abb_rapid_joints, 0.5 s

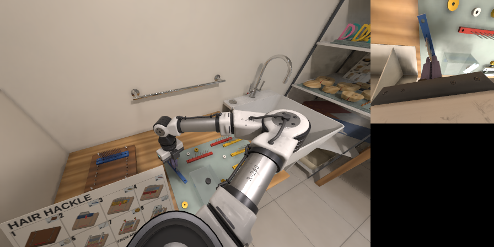R joints 64 106 -98 130 104 -83 32, 569 -22 878, -17 -10 -98, 51 -86 0, 2. Torso joints 619. Base. Camera 252 -16 1418, 74 -14 -66, -18 -98 0
MoveAbsJ [63.6,106.3,-98.3,130.1,103.9,-83.2,32.3], vmax, fine, tool0;
g_MoveTo 2.0;
Set_torso [619.2];
Set_base [0.0,0.0,0.0];

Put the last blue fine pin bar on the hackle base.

MoveAbsJ [41.4,108.1,-93.6,119.2,108.6,-89.4,20.7], vmax, fine, tool0;
g_MoveTo 0.2;
Set_base [-0.1,-0.1,0.0];
